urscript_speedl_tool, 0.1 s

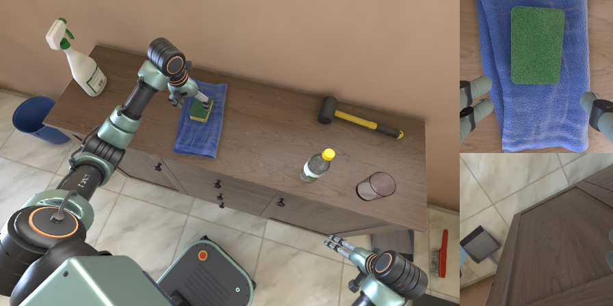R 361 783 -17, 6 99 11, -76 -3 65, 126, tips 0 -75 146, 12 74 147, -12 74 147. L -129 675 459, 12 99 8, 96 -10 -27, 81, tips 0 50 146, 12 -48 147, -12 -48 147. Camera 782, -1 92 39, 100 1 0

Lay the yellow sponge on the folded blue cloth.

speedl(in_tool([0.000, 0.000, 0.000, 0.00, 0.00, 0.00]), a=5) # right
rq_move(0) # right
set_thumb([0.000, 0.000, 0.000]) # right
set_index([0.000, 0.000, 0.000]) # right
set_middle([0.000, 0.000, 0.000]) # right
speedl(in_tool([-0.070, 0.003, -0.041, -0.10, 0.02, -0.01]), a=5) # left
rq_move(92) # left
set_thumb([0.000, 0.000, 0.000]) # left
set_index([0.000, 0.000, 0.000]) # left
set_middle([0.000, 0.000, 0.000]) # left
